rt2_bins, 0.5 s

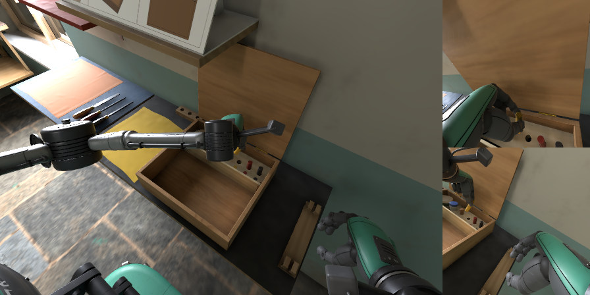R 472 -335 154, 10 28 -96, 97 17 15, 26, tips 15 26 124, 24 67 126, 7 67 125, -10 40 66, -21 39 59. L 609 -71 123, 30 -16 -94, -78 -61 -14, 2, tips 15 -35 124, 16 -59 125, 6 -45 62, -10 -43 55, -22 -42 51. Base. Camera 262 -227 566, 52 34 -78, 57 -82 3

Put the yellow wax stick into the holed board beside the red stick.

0 128 128 128 128 128 128 185 128 128 128 128 128 128 128 128 128 128 128 128 128 128 128 128 122 114 130 130 126 255 128 128 128 128 128 128 128 128 128 128 128 128 128 128 128 128 128 128
